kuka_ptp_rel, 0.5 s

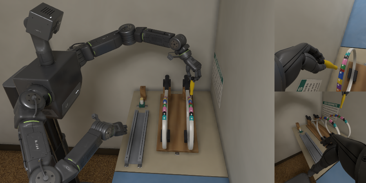R joints 52 55 -78 134 -112 43 -135, 316 -21 288, -44 41 -80, 74 67 -6, 81, tips 13 -10 103, 18 89 104, 3 90 105, -11 90 102, -24 88 86. L joints 104 43 -106 68 104 -51 -8, 673 253 434, 2 3 -100, -87 50 0, 10, tips 12 -28 104, 19 -51 105, 4 -49 105, -9 -36 47, -18 -35 43. Torso joints 889. Base. Camera 683 -836 1097, -23 80 -56, 97 22 -8

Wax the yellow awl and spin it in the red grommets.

R: PTP_REL {A1 0.12, A2 -0.18, A3 0.01, A4 -0.23, A5 0.20, A6 0.08, A7 -0.08}
L: PTP_REL {A1 5.59, A2 -10.51, A3 -10.44, A4 1.20, A5 -17.05, A6 -17.01, A7 58.78}
L: GRIP(0.0)
